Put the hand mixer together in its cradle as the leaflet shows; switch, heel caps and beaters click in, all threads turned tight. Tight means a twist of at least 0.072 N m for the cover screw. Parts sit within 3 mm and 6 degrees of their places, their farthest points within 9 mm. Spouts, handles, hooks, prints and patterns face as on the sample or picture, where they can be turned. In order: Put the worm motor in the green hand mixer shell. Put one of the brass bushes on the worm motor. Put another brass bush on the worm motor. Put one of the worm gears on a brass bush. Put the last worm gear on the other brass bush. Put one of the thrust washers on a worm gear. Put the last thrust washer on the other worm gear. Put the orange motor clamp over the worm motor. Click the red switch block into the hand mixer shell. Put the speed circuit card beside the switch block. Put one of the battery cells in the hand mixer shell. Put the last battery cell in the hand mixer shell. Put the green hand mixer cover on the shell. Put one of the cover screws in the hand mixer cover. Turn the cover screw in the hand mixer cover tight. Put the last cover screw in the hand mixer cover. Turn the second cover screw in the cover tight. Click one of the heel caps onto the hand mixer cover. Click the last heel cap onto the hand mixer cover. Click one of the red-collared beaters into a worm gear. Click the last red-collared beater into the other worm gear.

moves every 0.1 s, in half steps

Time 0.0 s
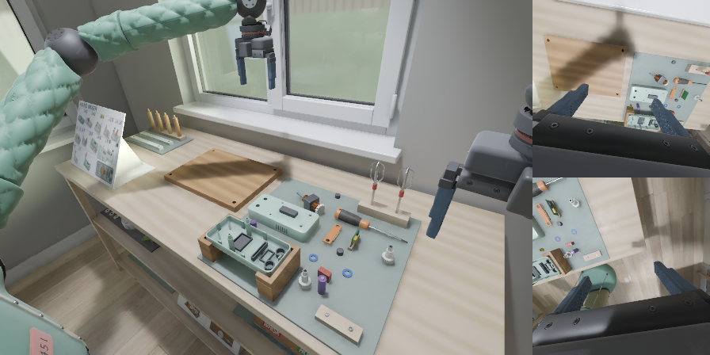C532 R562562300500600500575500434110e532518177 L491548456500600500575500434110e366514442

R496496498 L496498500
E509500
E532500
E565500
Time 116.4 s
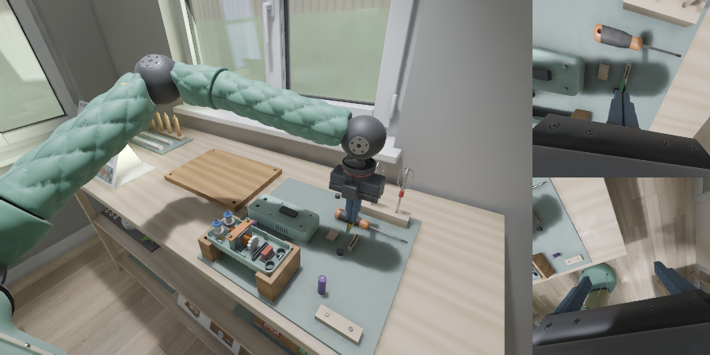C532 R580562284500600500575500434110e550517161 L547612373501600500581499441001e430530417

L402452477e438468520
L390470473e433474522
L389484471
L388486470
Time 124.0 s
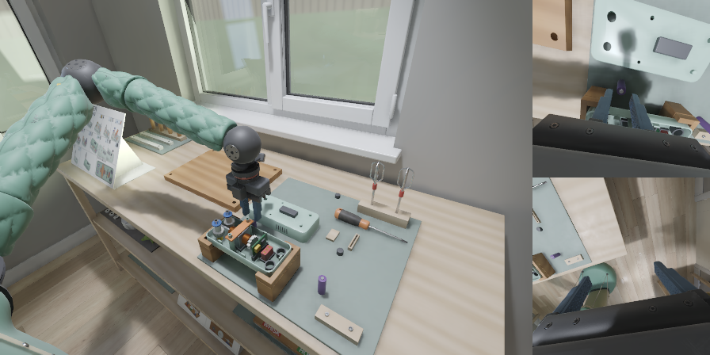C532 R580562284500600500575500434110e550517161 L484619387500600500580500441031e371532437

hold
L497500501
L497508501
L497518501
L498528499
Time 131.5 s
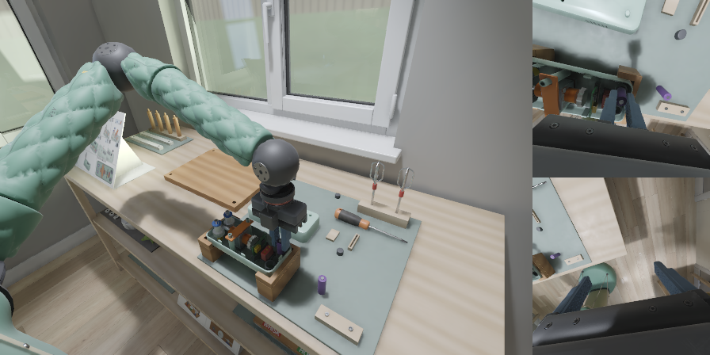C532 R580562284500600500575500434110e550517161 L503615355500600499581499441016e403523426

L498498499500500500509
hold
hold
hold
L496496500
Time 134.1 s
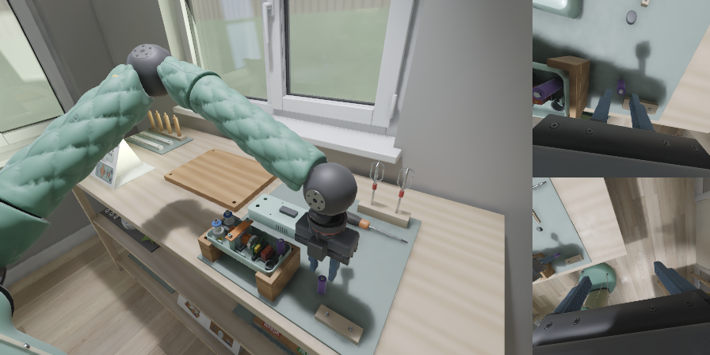C532 R580562284500600500575500434110e550517161 L524619340500600500580500440031e430525414

L498508499
L496518500
L496530500e517516497
L496534500e520518497
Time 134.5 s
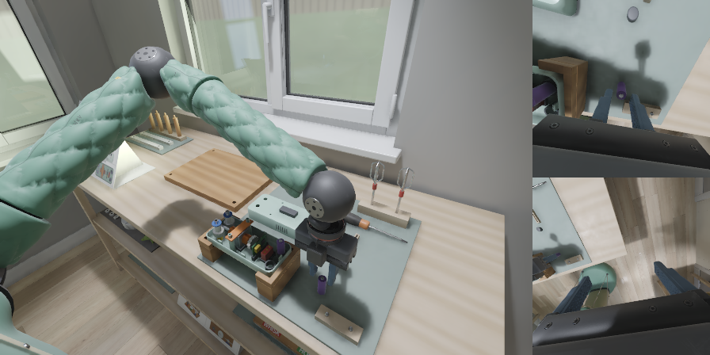C532 R580562284500600500575500434110e550517161 L524624340500600500580500441031e431526414

L496528498e519520498
L498518499e516520499
L498508499e512514499
Le510510498
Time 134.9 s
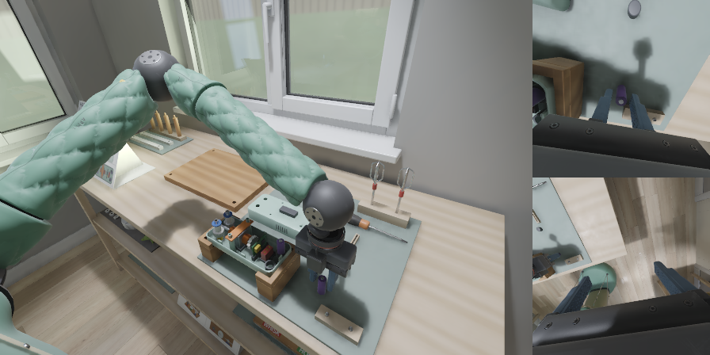C532 R580562284500600500575500434110e550517161 L524628340500600500580500441031e432528414

hold
hold
L497496501500500500469
hold
hold
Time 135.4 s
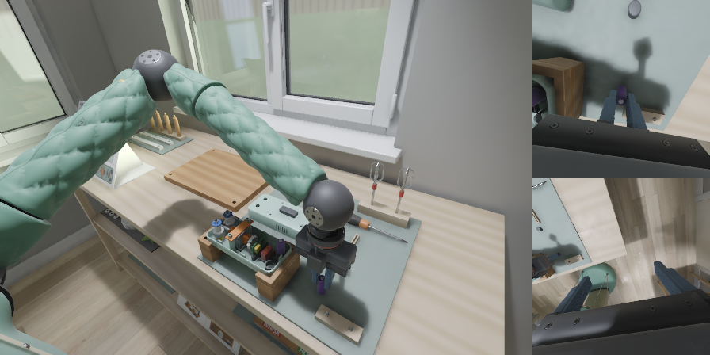C532 R580562284500600500575500434110e550517161 L524628340500600500580500441017e432528414

hold
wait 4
L496488498
L496474500
L490454502
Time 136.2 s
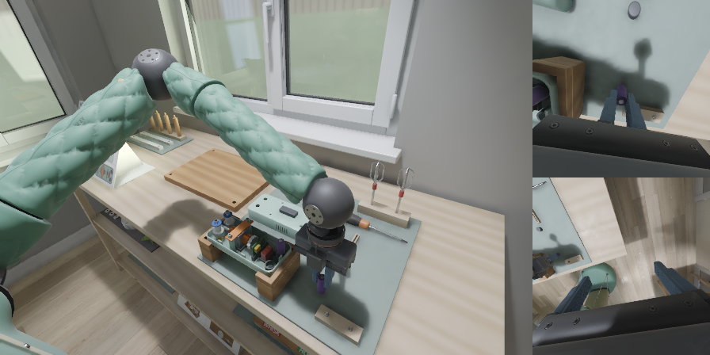C532 R580562284500600500575500434110e550517161 L524626340500600500580500441016e431527414

L483436503
L465424507
L444422512e444466512
L427432516e432468519
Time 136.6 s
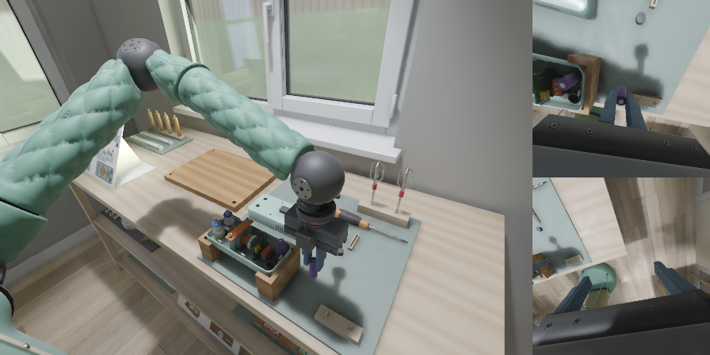C532 R580562284500600500575500434110e550517161 L517612341500600500580500441016e422520416

L414444519e426476523
L414460519499498502500e428488526
L421474518e436496524
L442498513e459506519
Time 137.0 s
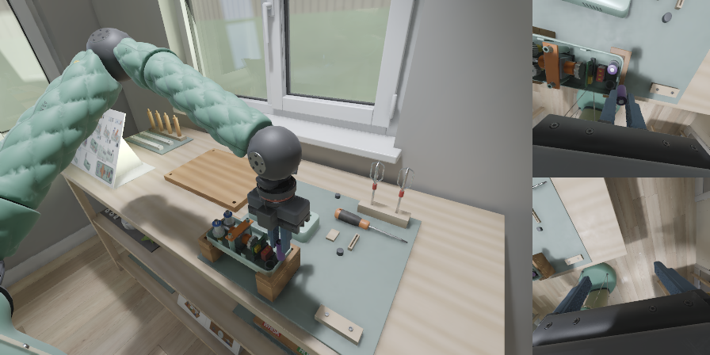C532 R580562284500600500575500434110e550517161 L502604345500600500581500441016e405516421

L460520509e481514515
R498498499 L480526503e502516510
L493518501e509512505
L498508499
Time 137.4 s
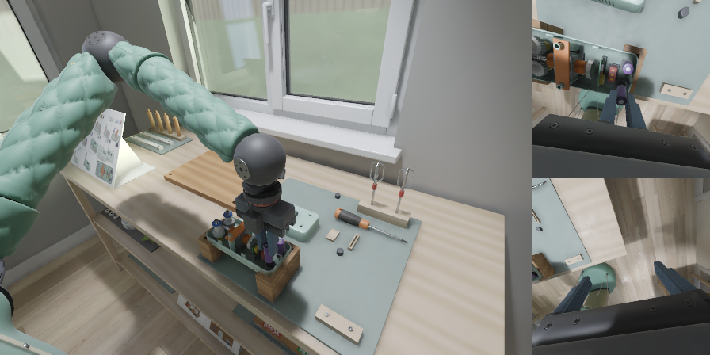C532 R580562284500600500575500434110e550517161 L496608346499600500581500441016e402517423

L497502501
L496498500
hold
hold
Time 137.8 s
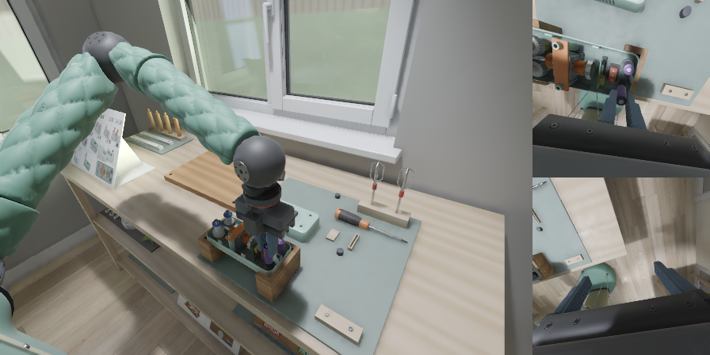C532 R580562284500600500575500434110e550517161 L495608346500600500581500441016e402517423

hold
L498498499
L500502500
L500504500
L497506501499500502500
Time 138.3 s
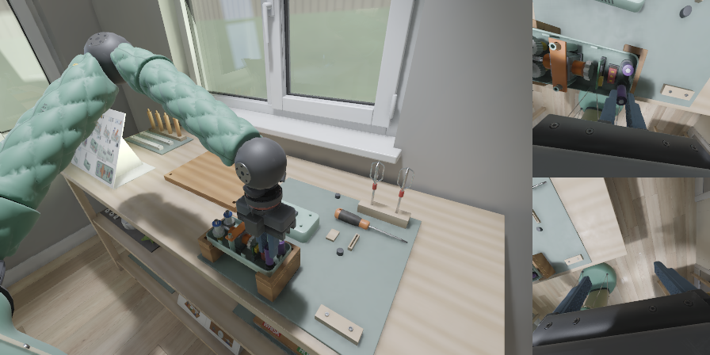C532 R580562284500600500575500434110e550517161 L496609346499600500581500441016e403518423

L497506501
L498508499
L498508499
L497508501
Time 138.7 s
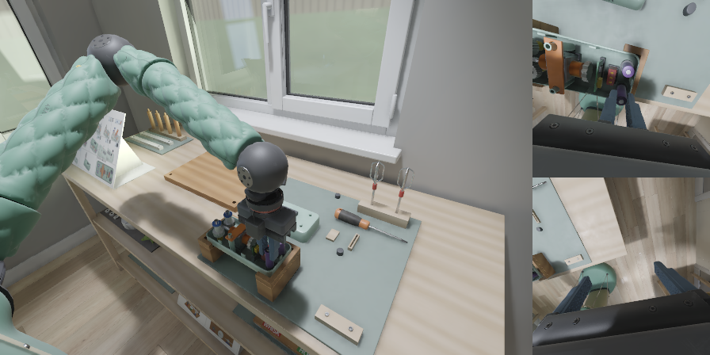C532 R580562284500600500575500434110e550517161 L496612346499600499581501441016e404519424

L497508501
L496508500
L496508498
L498508499
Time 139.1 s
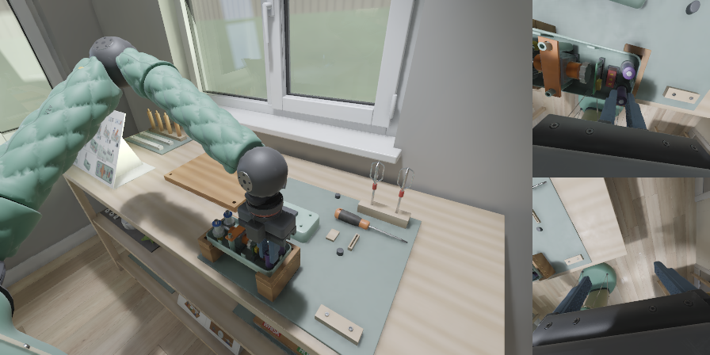C532 R580562284500600500575500434110e550517161 L496614346499600499581501441016e404520424

L497504501
L497500501
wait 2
L498498499501500498510
L498498499501500498509
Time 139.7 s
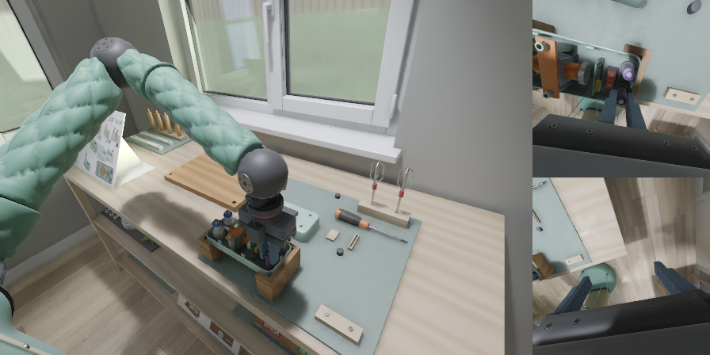C532 R580562284500600500575500434110e550517161 L496615346499600499581501441016e405521424

hold
hold
hold
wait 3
L496484500500500500524
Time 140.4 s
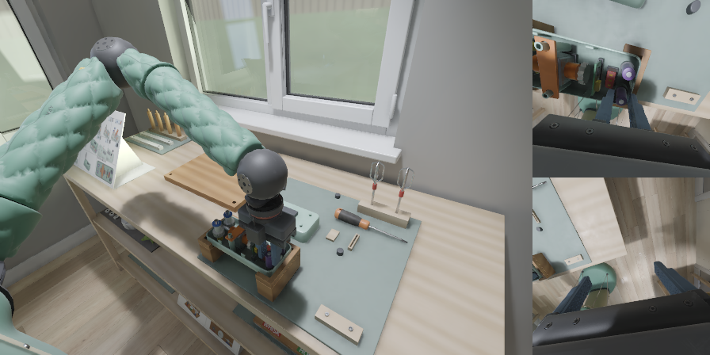C532 R580562284500600500575500434110e550517161 L496615346499600500581500441025e405520424

L496470503
L500454513e487488498
L505450530e481490502
L514466561e476508512
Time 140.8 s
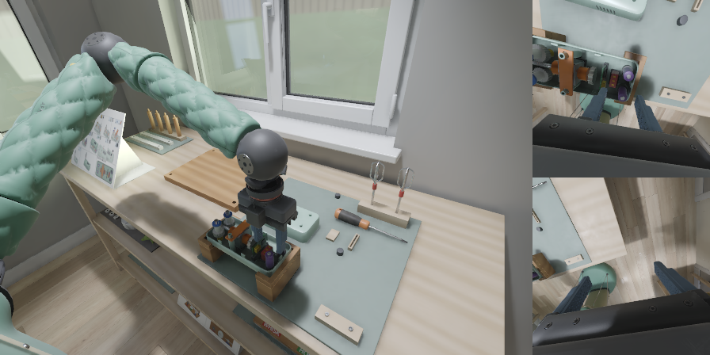C532 R580562284500600500575500434110e550517161 L497607349499600500581500441049e401518424

L520494589e477528524
L526510603e479538528
L526514603e486538524
L523518604e486538522
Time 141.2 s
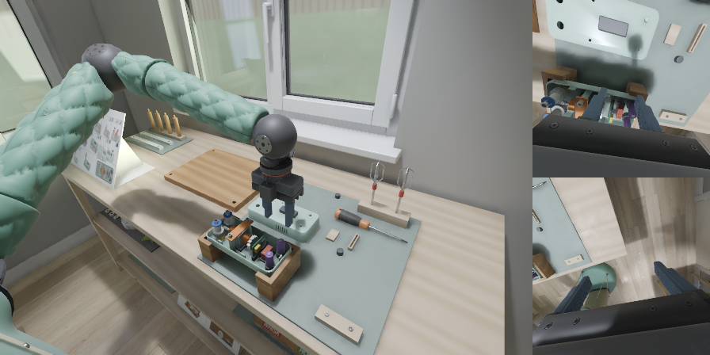C532 R580562284500600500575500434110e550517161 L503608372499600499581500441049e394524429

L523516599501502498500e490534520
L523516597e494534517
L521518591e499534515
L516524571e505532512
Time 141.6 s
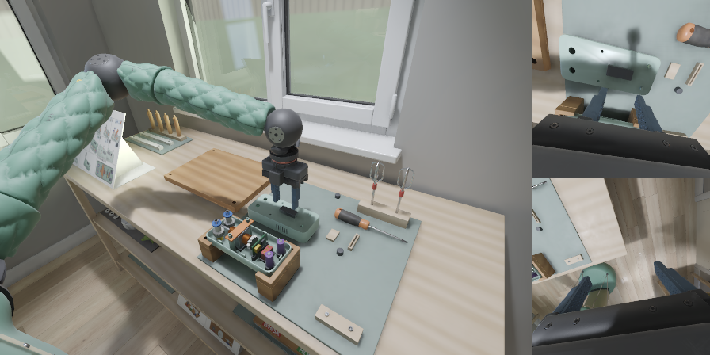C532 R580562284500600500575500434110e550517161 L507612390499600499580500440049e391530433

L511530548
L503528524
L501518507
L497510501
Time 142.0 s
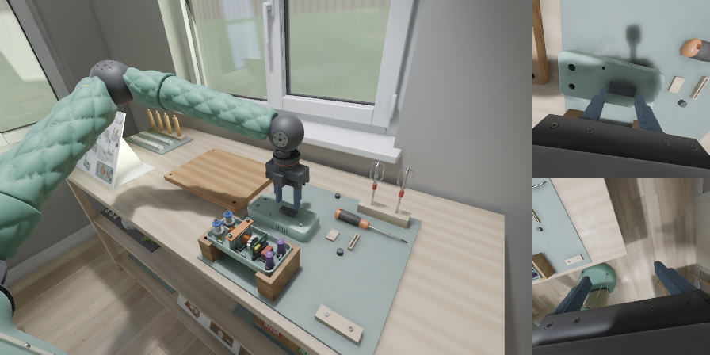C532 R580562284500600500575500434110e550517161 L509618397499600499580500440049e391534434

hold
hold
L498498499
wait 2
L498496499501500498518
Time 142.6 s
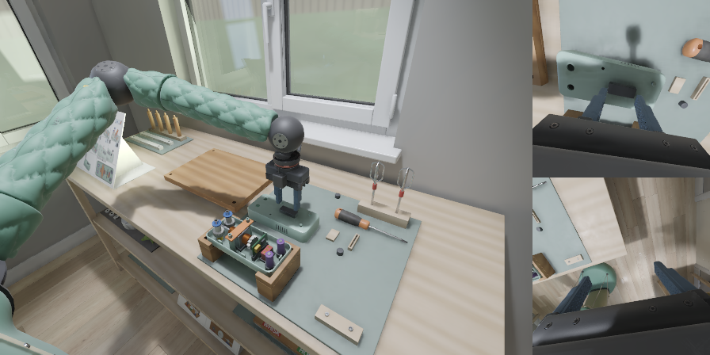C532 R580562284500600500575500434110e550517161 L509619397500600499580500440049e392534434

hold
hold
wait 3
L497500501
L498506499
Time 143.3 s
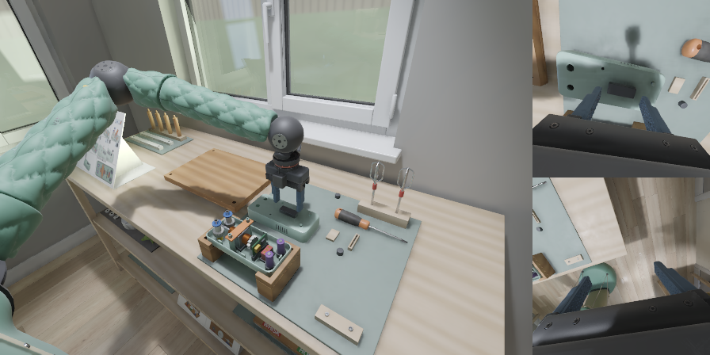C532 R580562284500600500575500434110e550517161 L509619397500600500580500440067e391534434

L498514499
L500522500
L500528500
L498524499e518512500
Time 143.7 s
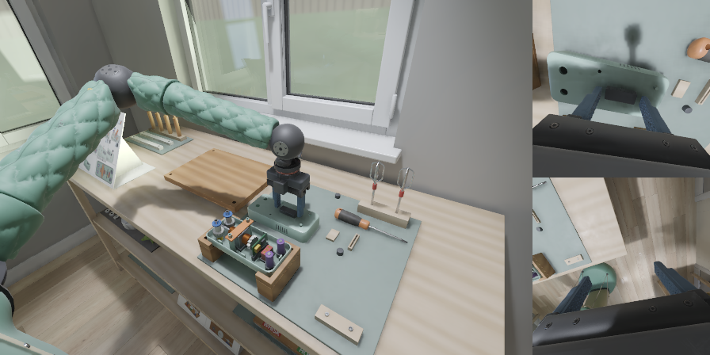C532 R580562284500600500575500434110e550517161 L509624397500600500580500440067e393537435

L498514499
L498504499501500498500
hold
hold
hold
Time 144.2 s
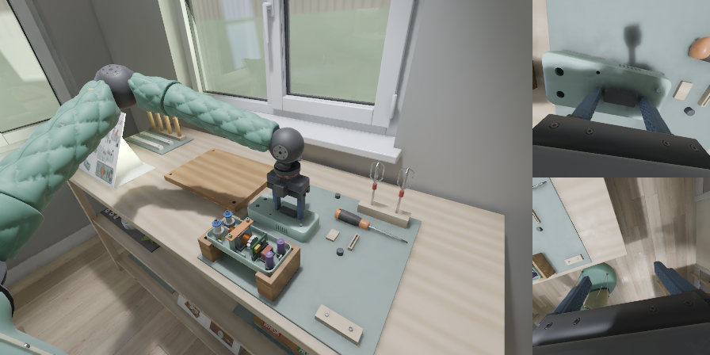C532 R580562284500600500575500434110e550517161 L510626396501600500580500440067e393537435

L497498501500500500460
L497498501500500500460
L496498498500500500460
L496498498500500500460
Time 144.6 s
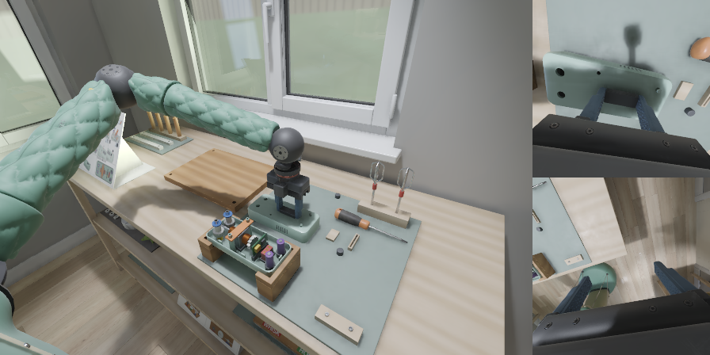C532 R580562284500600500575500434110e550517161 L509626396500600500580500440053e393537435

L498498499500500500490
L497498501500500500490
L497498501500500500490
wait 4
L498484499
L496470498
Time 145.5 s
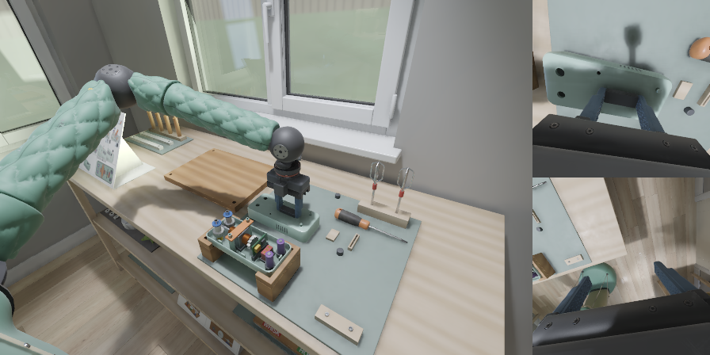C532 R580562284500600500575500434110e550517161 L510624397500600500580500440053e393537435

L496444498
L496424498e497470489
L496402495
L490396488
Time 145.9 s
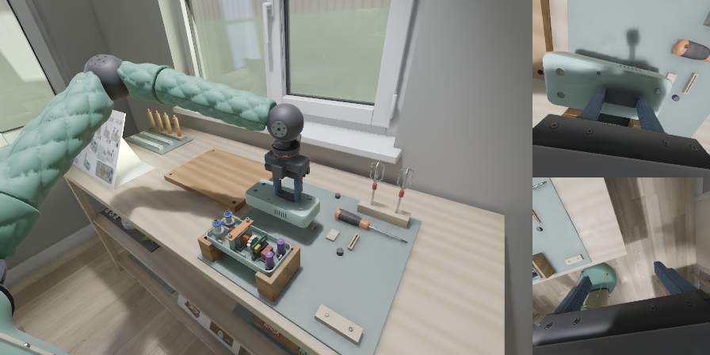C532 R580562284500600500575500434110e550517161 L509608396500600500580500440053e390530433

L481398475e488460485
L473402461e487456482
L462418442500498500500e487458482
L451436428e486466484
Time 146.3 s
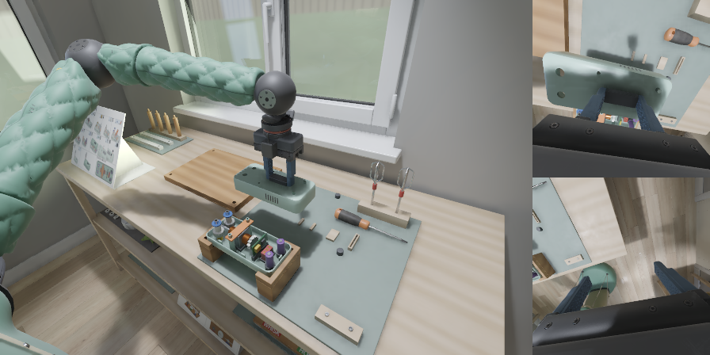C532 R580562284500600500575500434110e550517161 L504592388501600500581500441053e385521430

L447446419e486468484
L447452419e488470485
L445454418e490468484
L447460419e492470485
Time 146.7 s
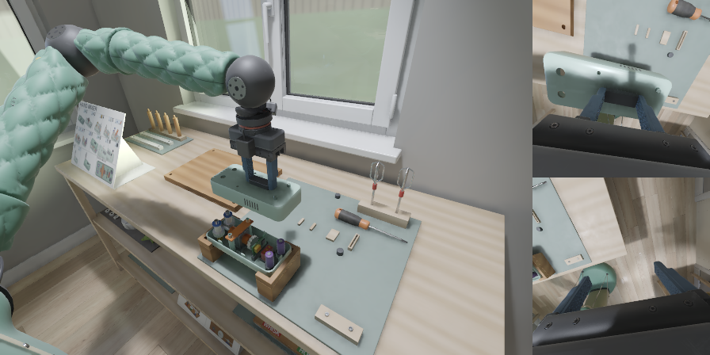C532 R580562284500600500575500434110e550517161 L492580369501600500581500441053e380512426

L454494432e500486491
L466534451e513506500
L482568473e524524510
L493582492e530532515
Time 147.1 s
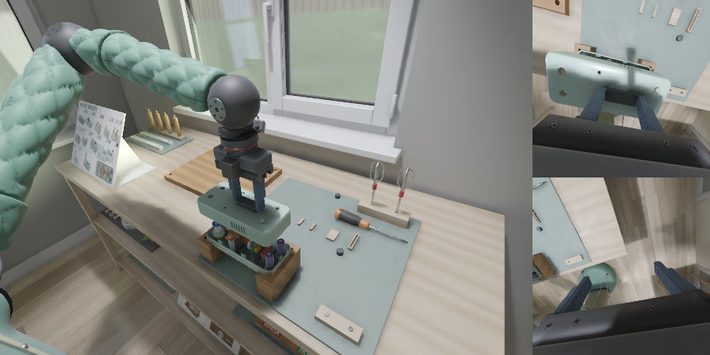C532 R580562284500600500575500434110e550517161 L487589360500600500581500441053e380511425

L496578500e529534515
L496558500e523528512
L496540498e521520508
L498524499
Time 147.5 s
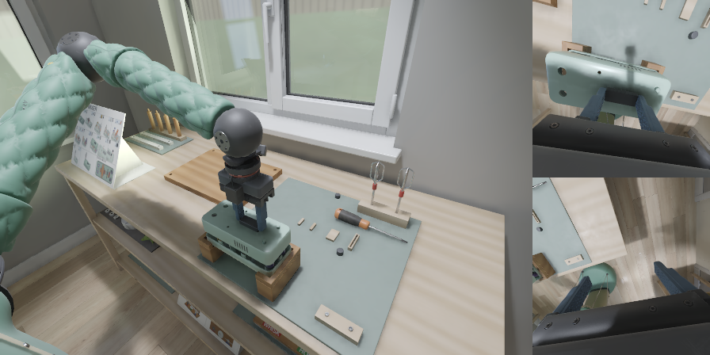C532 R580562284500600500575500434110e550517161 L487601360500600500581500441053e384516428

L498510499
L497502501
hold
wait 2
L498498499
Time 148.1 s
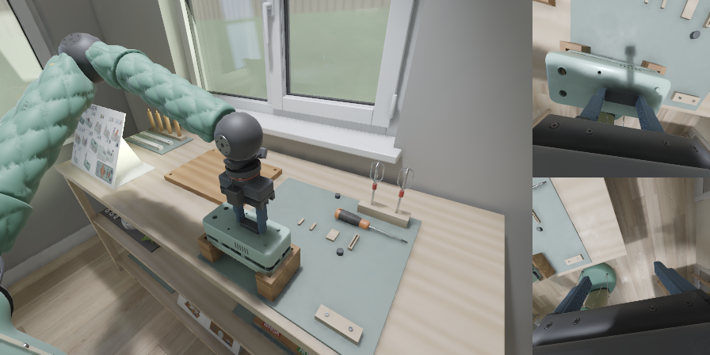C532 R580562284500600500575500434110e550517161 L487602360500600500581500441053e384517428

L497500501
L497502501
L497504501
L498506499
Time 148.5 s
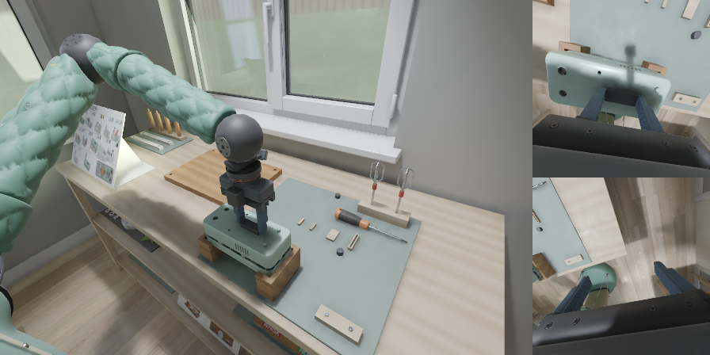C532 R580562284500600500575500434110e550517161 L487604360500600500581500441053e384518428

L496508498
L496506498
L497506501
L497504501
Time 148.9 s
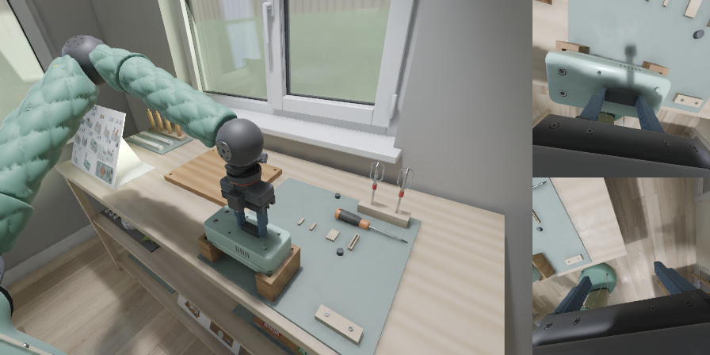C532 R580562284500600500575500434110e550517161 L487605360500600500581500441053e385519429

hold
L498498499500502500500
hold
hold
L496498498500500500510
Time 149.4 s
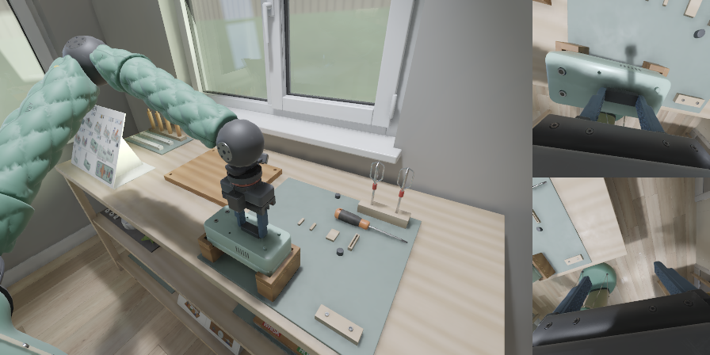C532 R580562284500600500575500434110e550517161 L487606360500600500580500441053e385519429

L496498498500500500508
hold
L497498501
hold
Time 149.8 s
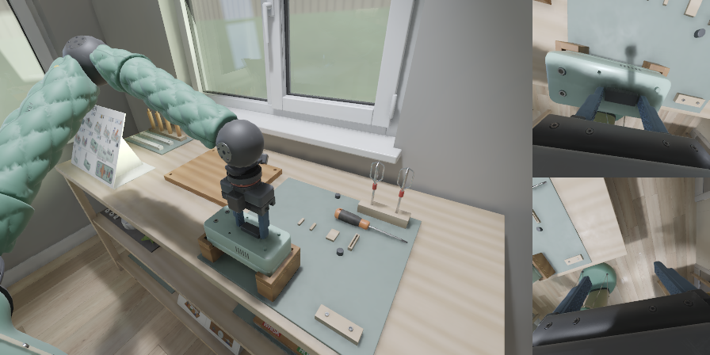C532 R580562284500600500575500434110e550517161 L487606360500600500580500441061e385519429

hold
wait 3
L498484499
L499470497
L507456490
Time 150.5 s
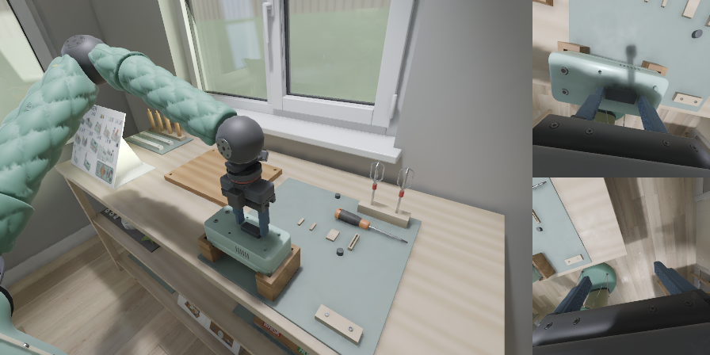C532 R580562284500600500575500434110e550517161 L487603360500600500580500441061e385518428

L521452477e528478481
L546472454500498500500e566478471
L565498434e600486466
L576516426e616496462
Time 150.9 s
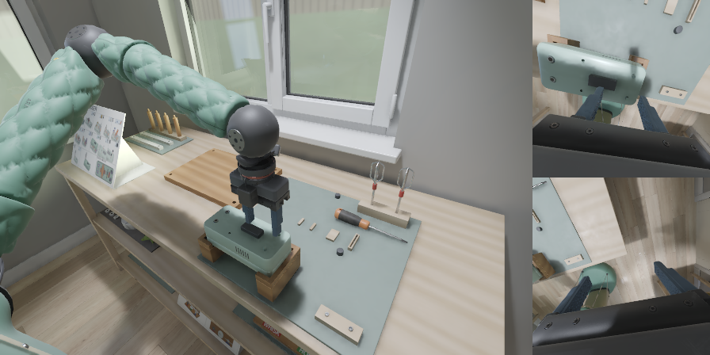C532 R580562283500600500575500434110e550517161 L496598351500600500581500441061e396513423

L577522424e617502459
L574524425e612508456
L570522428499498497500e609512454
L567532431e604518454
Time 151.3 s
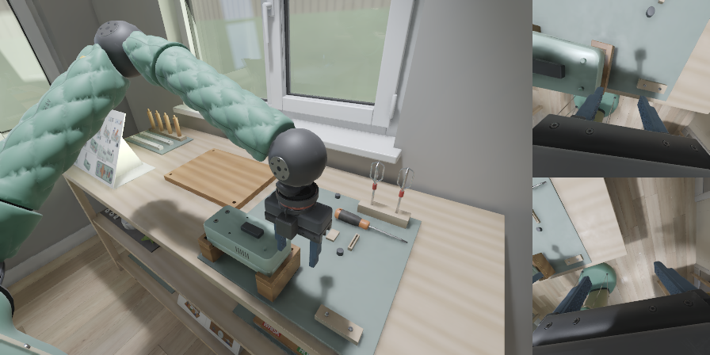C532 R580562284500600500575500434110e550517161 L512603336499600500581501442061e419513413

L563546438498498499500e598526458
L550566451500498500500
L532578467
L514574482
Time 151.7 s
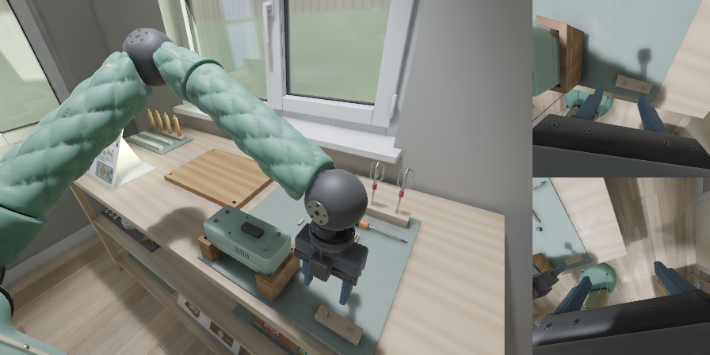C532 R580562284500600500575500434110e550517161 L523616325499600500582501443061e436518406

L504562493
L498540499
L496524500e514516498
L498510499
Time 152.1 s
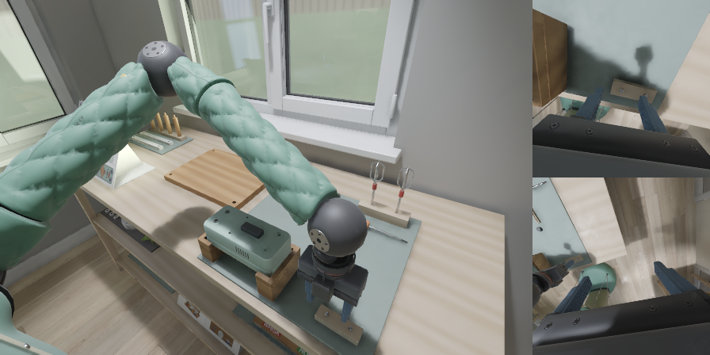C532 R580562284500600500575500434110e550517161 L524626324499600500582501443061e440523405

L498502499
hold
hold
hold
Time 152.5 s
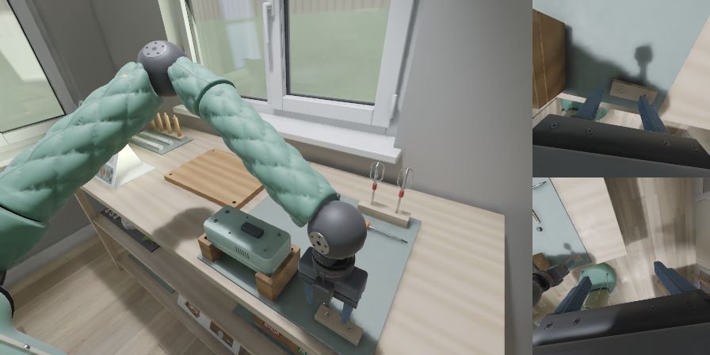C532 R580562284500600500575500434110e550517161 L524627324500600500582500443061e440523405

L497502501498498499461
L497510501
L497516501501500498500
L498520499
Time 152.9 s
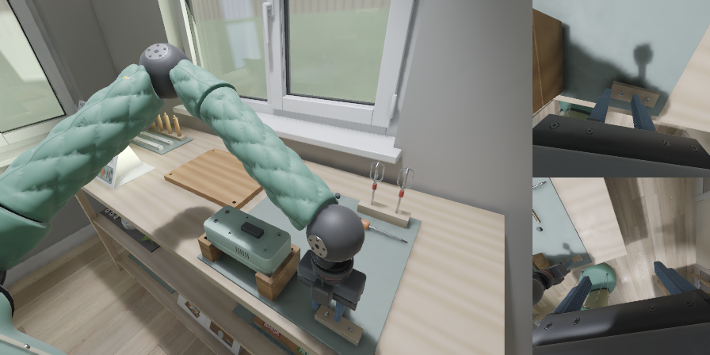C532 R580562284500600500575500434110e550517161 L524630324500600500582500443025e441524406

L498516499
L497510501
hold
hold
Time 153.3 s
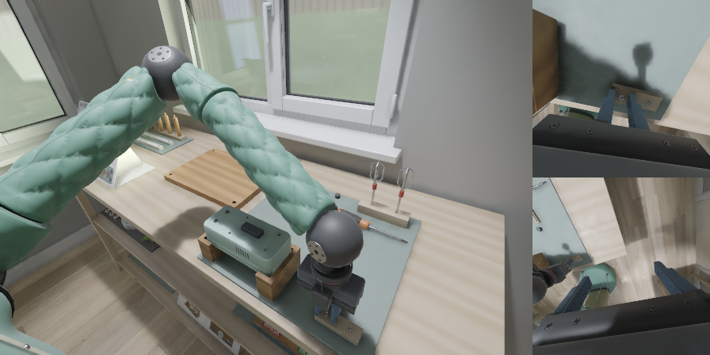C532 R580562284500600500575500434110e550517161 L524633325500600500582500443022e442526406

hold
L498496499498500499478
hold
L498498499500500500500
hold
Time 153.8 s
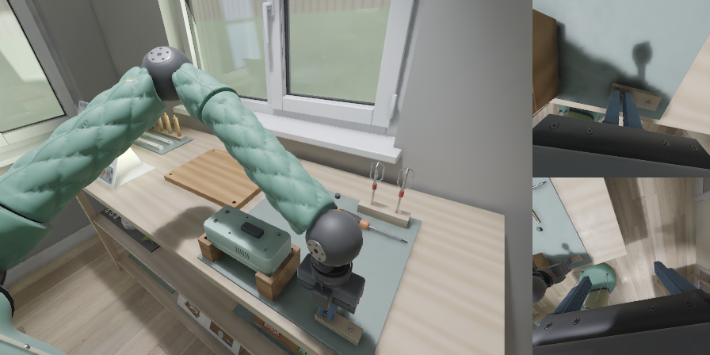C532 R580562284500600500575500434110e550517161 L524632325501600499582499443008e442526406

hold
hold
L497486501
L497468501500498500500
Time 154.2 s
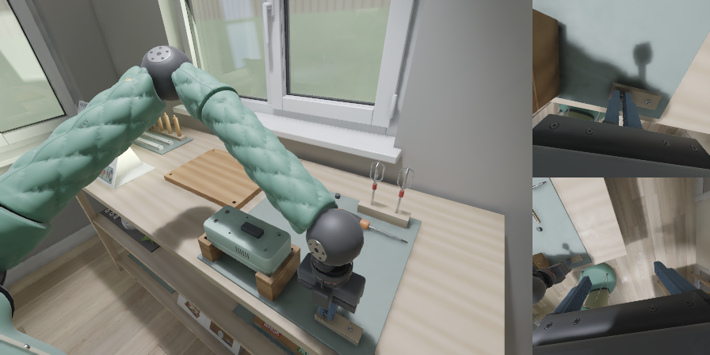C532 R580562284500600500575500434110e550517161 L524631325500600500582500443008e441526406

L495442502500492500500e487474495
L493420505500482500500e476460494
L483406516500474500500e462454501
L472402528500466500500e446452509
